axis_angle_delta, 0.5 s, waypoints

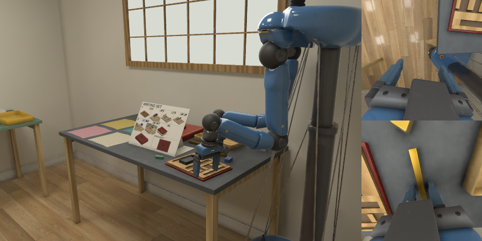R 434 -127 21, 0 0 -100, -21 -98 0, 35. L 305 377 124, 14 -8 -99, -47 -88 1, 94. Base. Camera -161 1503 654, 45 -86 -25, -89 -46 -2

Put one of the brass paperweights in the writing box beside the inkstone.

right position: 0.0 0.0 0.2; gripper: 0.0
left position: 0.0 0.0 0.0
base: 0.0 0.0 0.0
